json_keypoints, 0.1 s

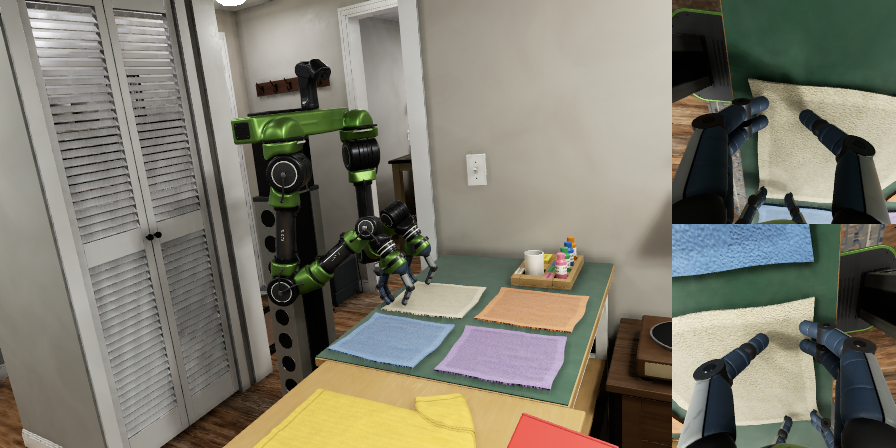R 367 -132 847, 0 0 -100, -100 8 0, 33, tips 0 -26 145, 12 25 147, -12 25 147. L 365 50 846, 0 0 -100, 100 0 0, 34, tips 0 26 145, 12 -25 147, -12 -25 147. Base. Camera 1072 -1461 1437, -54 81 -22, 84 53 -12
{"right": {"points": [366.3, -131.8, 966.8, 393.3, -133.7, 846.9, 340.2, -129.3, 846.7], "thumb": [0.0, -25.7, 145.3], "index": [11.5, 24.7, 146.6], "middle": [-11.5, 24.7, 146.6]}, "left": {"points": [365.4, 49.7, 966.5, 392.2, 49.6, 846.5, 338.6, 49.5, 846.5], "thumb": [0.0, 25.9, 145.1], "index": [11.5, -24.7, 146.7], "middle": [-11.5, -24.7, 146.5]}, "base": [0.0, 0.0, 0.000]}

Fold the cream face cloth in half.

{"right": {"points": [365.7, -131.7, 963.4, 392.9, -133.7, 843.5, 339.4, -129.2, 843.3], "thumb": [0.0, -26.0, 145.4], "index": [11.5, 25.0, 146.7], "middle": [-11.5, 25.0, 146.7]}, "left": {"points": [364.6, 49.5, 963.2, 391.3, 49.3, 843.3, 338.0, 49.2, 843.2], "thumb": [0.0, 26.0, 145.1], "index": [11.5, -24.9, 146.7], "middle": [-11.5, -24.8, 146.5]}, "base": [-0.1, 0.0, 0.000]}
